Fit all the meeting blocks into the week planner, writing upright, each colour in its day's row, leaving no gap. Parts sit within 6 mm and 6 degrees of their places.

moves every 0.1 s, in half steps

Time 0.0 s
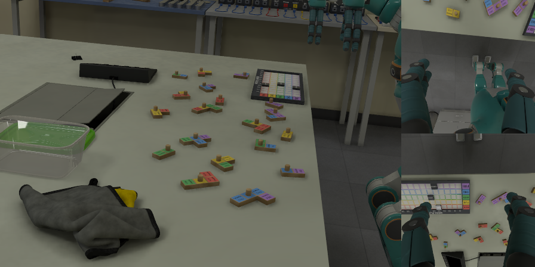C521 R588580681499600500485499401126t500425646i512574647m488574647e613535751 L596570613500600500515500599126t500575645i512426647m488426647e622531545

Rt500501500i500499500m500499500 Lt500499500i500501500m500501500
R492510498t500509500i500491500m500491500 L495506491500492500500t500491500i500509500m500509500
R482526496500498500500t500512500i500488500m500488500 L486516478500480500500t500488500i500512500m500512500
R465554490t500511500i500489500m500489500 L471532454500460500500t500489500i500511500m500511500
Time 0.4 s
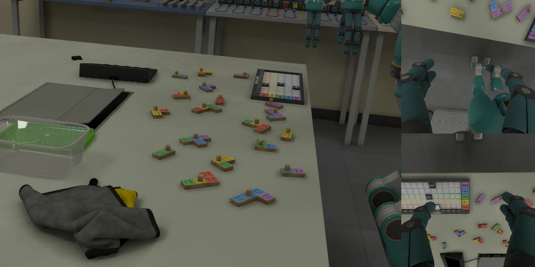C521 R586583681499600500486500401116t500433646i512566647m488566647e612537750 L595572611500600500508500600117t500568646i512434647m488434647e622532544

R447582482500496500500t500508499i500490499m500490499 L456548429500438500500t500491500i500511500m500511500
R435600479500494500500t500507500i500489500m500489500 L449558415500424500500t500493500i500511500m500511500
R430604479500494500500t500506500i500489500m500489500e473552468 L446560411500422500500t500494500i500511500m500511500
R431604482500494500500t500506500i500488500m500488500 L446560411500422500500t500494500i500511500m500511500
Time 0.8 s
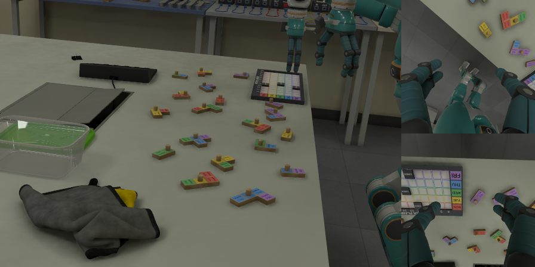C521 R571606677500600500490500400092t500443646i512552647m488552647e605548744 L582585592500600501450499587092t500557646i512448647m488448647e629540536

R432602480500494500500t500507500i500489500m500489500 L446560411497422501500t500494500i500511500m500511500
R444586483500494500500t500508500i500489500m500489500 L447560414497422501500t500493500i500511500m500511500
R461558489499496502500t500508500i500488500m500488500 L447560414499422502500t500492500i500511500m500511500
R478538494t500508500i500488500m500488500 L448560412499422502500t500491500i500512500m500512500
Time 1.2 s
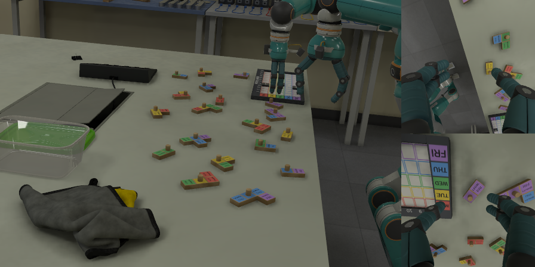C521 R560622674500600500494500400070t500452646i512538647m488538647e601559736 L571599572500600501410500543071t500549646i512461647m488461647e634545532

R492530498t500509500i500488500m500488500 L448560412498424499500t500491500i500512500m500512500
R498520499t500509500i500488500m500488500 L445560413500424500500t500491500i500512500m500512500
R500508500t500509500i500488500m500488500 L445560413499422502500t500491500i500513500m500513500
Rt500512500i500489500m500489500 L447558414497422501500t500489500i500512500m500512500e473504512
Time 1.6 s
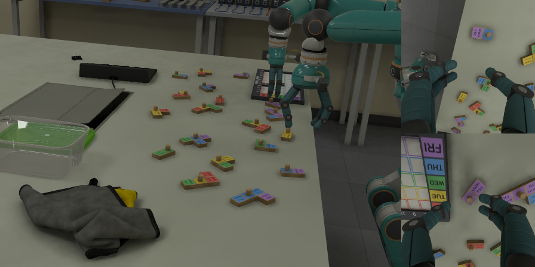C521 R560626674500600500494500400046t500462646i512525647m488525647e601562735 L559612553501600501401501485046t500538646i512475647m488475647e631548533

Rt500512500i500494500m500494500 L447558414497422501500t500488500i500506500m500506500e464504516
Rt500512500i500496500m500496500 L453548430498436504500t500487499i500504499m500504499e464504516
Rt500509500 L467536452499456502500t500487499
Rt500501499i500497499m500497499 L483524475499476502500t500499499i500503499m500503499
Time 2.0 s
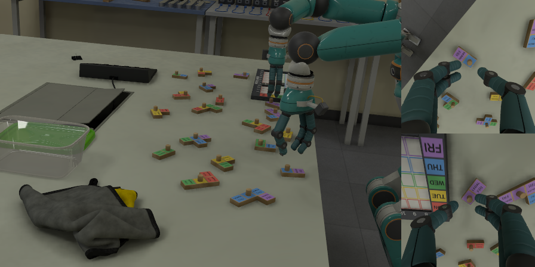C521 R560626674500600500494500400028t500474646i512520647m488520647e601562735 L550621540500600500415501447028t500525646i512480646m488480646e624549536

Rt500504500i500499500m500499500 L495524491t500497500i500501500m500501500
Rt500503499i500498499m500498499 L500518500
L499508502t500497500
Rt500503500i500501500m500501500 Lt500499500
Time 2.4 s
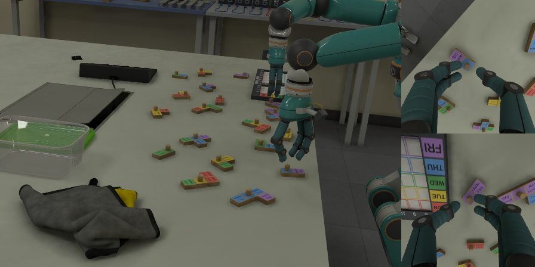C521 R560626674500600500494500400023t500478645i512518646m488518646e601562735 L550625538500600500417500444024t500523645i512481646m488481646e623549536

Rt500501500i500499500m500499500 Lt500499500i500501500m500501500
Li500499500m500499500
R500502500i500501500m500501500 L499502502t500498500i500501500m500501500
R498504499t500501500 L497504505
R498506499 L496506509
R498508499 L496508509i500499500m500499500
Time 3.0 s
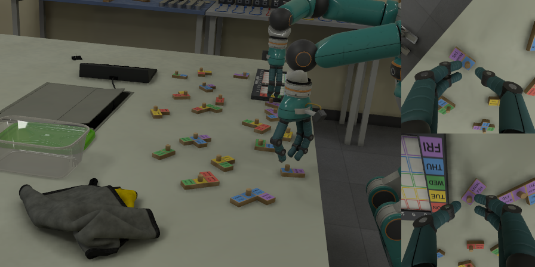C521 R560626674500600500494500400022t500479645i512519646m488519646e601562735 L549626540500600500417500444022t500521645i512482646m488482646e622550537

R498510499 L497510505
R500510500 L499510502
R500510500 L500510500
R500512500 L500510500
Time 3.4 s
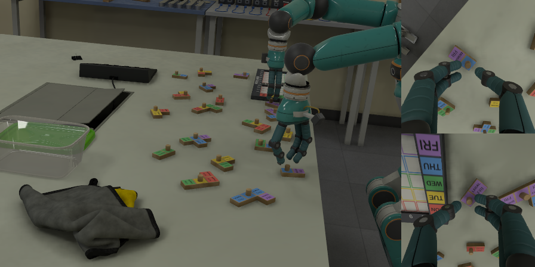C521 R559628674500600500494500400022t500480645i512519646m488519646e601563735 L549628540500600500417500444023t500521645i512481646m488481646e622550537

R500512500 L500512500
R500512500 L500512500
R500510500 L500508500
R500510500 L500506500
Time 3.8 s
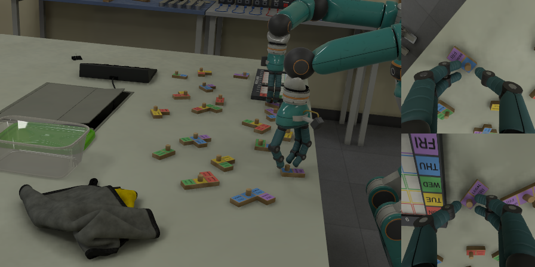C521 R559631674500600500494500400022t500480645i512519646m488519646e601565735 L549630540500600500417500444023t500521645i512481646m488481646e621551537

R500510500 L500506500
R500508500 L500506500
R500500500 L500500500
Ri500501501
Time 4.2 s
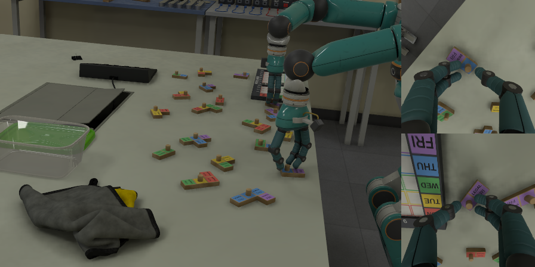C521 R559632673500600500494500400022t500480645i512519646m488519646e601566735 L549631540500600500417500444023t500521645i512481646m488481646e621551537

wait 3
Ri500501501
hold
L501502498
L499504497
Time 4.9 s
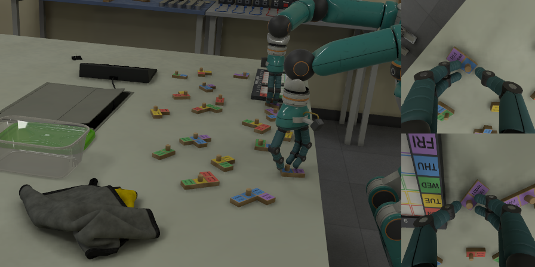C521 R559632673500600500494500400022t500480645i512519647m488519646e601565735 L549631540500600500417500444023t500521645i512481646m488481646e621551537

L498506499499498497500
L499508502
L500508500500500500500
L501508498
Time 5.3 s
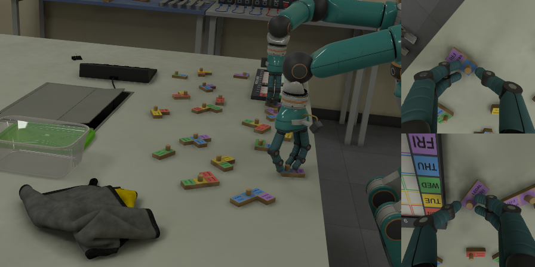C521 R559632673500600500494500400022t500480645i512519647m488519646e601565735 L549632540500600500417500444023t500521645i512481646m488481646e620551538

R500500500 L500500500500500500500
Li500500501
Ri500502500
hold
hold
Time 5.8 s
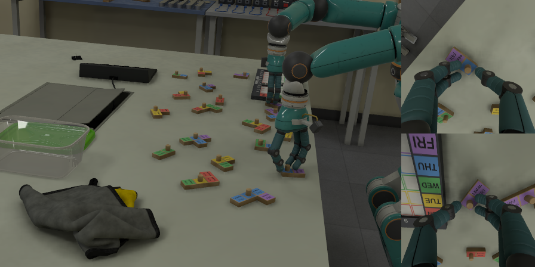C521 R559632674500600500494500400023t500480645i512520647m488519646e601565735 L549632540501600500417500444023t500521645i512481647m488481646e620551538

Ri500501500
Ri500499500
hold
R500498500t500502500i500497500m500498500 L501498498501502503500t500498500i500503500m500502500
Rt500504500i500495500m500496500 Lt500495500i500505500m500504500
Rt500504500i500495500 Li500505500m500504500
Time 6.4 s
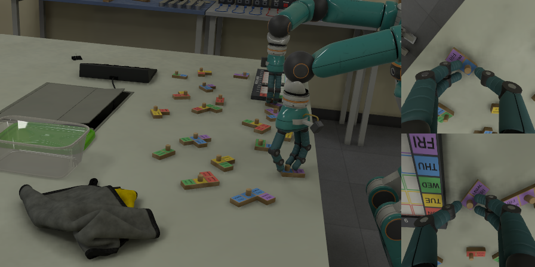C521 R559632674500600500494500400021t500480645i512518647m488518646e601565735 L549632540500600500417500444021t500520645i512482647m488481646e621551537

Rt500504500i500495500m500496500 Lt500495500i500505500m500504500
Rt500504500i500495500m500496500 Lt500495500i500505500m500505500
Rt500504500i500495500m500496500 Lt500495500i500505500
Rt500504500i500495500m500496500 Lt500495500i500505500m500505500
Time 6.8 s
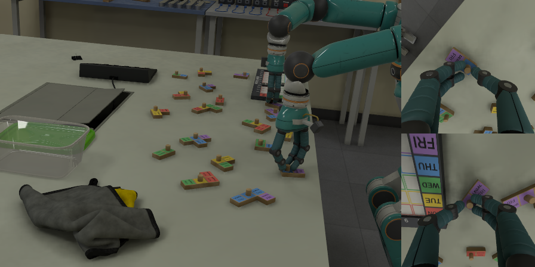C521 R559632674500600500494500400009t500486645i512512647m488513646e601565735 L549632540500600500417500444008t500513645i512488647m488487646e621551537

Rt500504500i500494500m500496500 Lt500495500i500506500m500505500
Rt500504500i500494500m500496500 Lt500501500i500501499m500505500
Rt500502500m500495500 Li500500499m500505500
Ri500498499m500499499 Lm500505500
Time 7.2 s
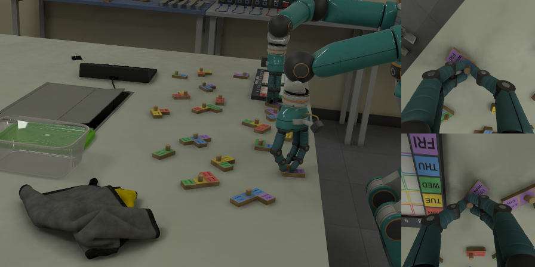C521 R559631674500600500494500400002t500489646i512507647m488510647e601565735 L549632540500600500417500444005t500513646i512489647m488492647e621551537

Rt500501499i500500499 Lt500495498i500504499m500500499
Rm500500499 Lt500495499
hold
hold
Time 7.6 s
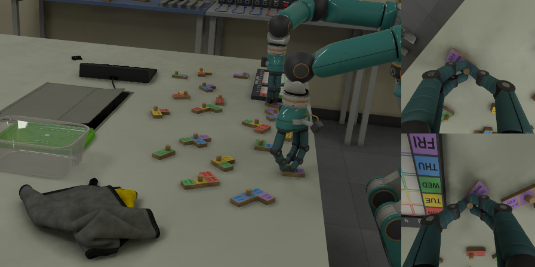C521 R559632674500600500494500400003t500489645i512507647m488510646e601565735 L549632540500600500417500444002t500511645i512490647m488493646e621551537

R500478500t500502500i500498500m500498500 L500474500m500501500
R500458500500498500500 L500450504
R506456505500484500500 L504454520m500500501
R514468513500466500500 L507472543
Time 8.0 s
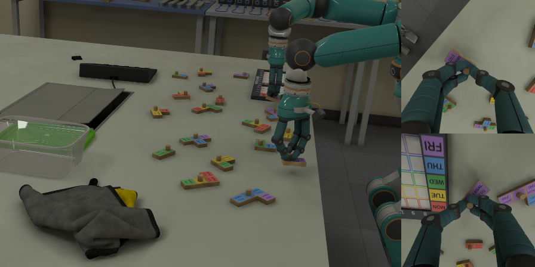C521 R560625674500600500499500400002t500489646i512507647m488510647e601562736 L549624542499600500417500444002t500510646i512490647m488493646e623550537

R523474522500438500500 L512480578
R534476527498414499500i500499499e512484541 L520480610
R539480531498404499500e513488543 L522482625
R538482533500400500500e515492544 L521484626e479488517
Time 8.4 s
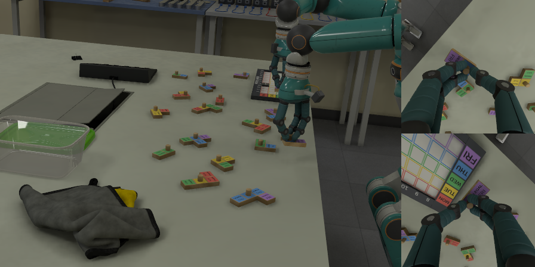C521 R567619679500600499554500416002t500489646i512507647m488510647e603559744 L553620564499600500417499444002t500510646i512490647m488492647e622548537

R538488533501400498500e516496542 L520486624e471484524
R539488531500402500500e517496541 L520486624e464484530
R539496531500402500500e517500541 L522490625e459484536
R539496531500400500500e519498540 L522488625
